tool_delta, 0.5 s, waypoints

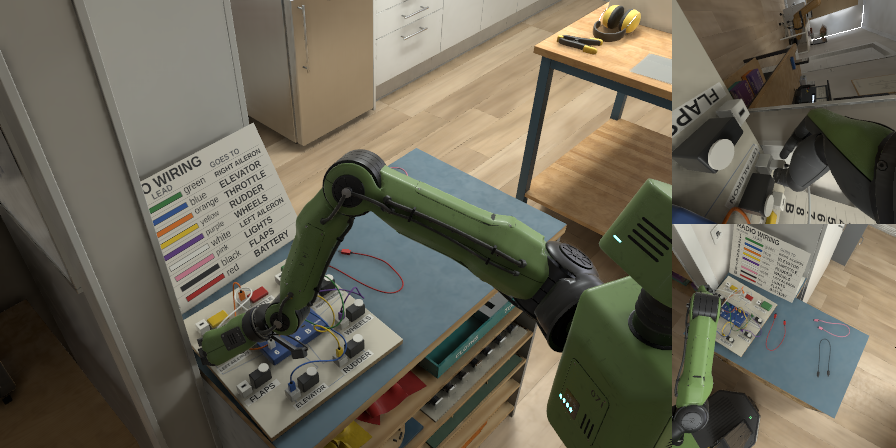R -285 1004 779, -43 73 53, -80 -4 -60, 6, tips 14 32 124, 16 63 125, 7 43 70, -10 41 64. Base. Camera 1941, -3 66 75, 100 4 0

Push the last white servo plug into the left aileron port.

R489498465494500500505t502497501i500500500m499501504r500500502 B500500500
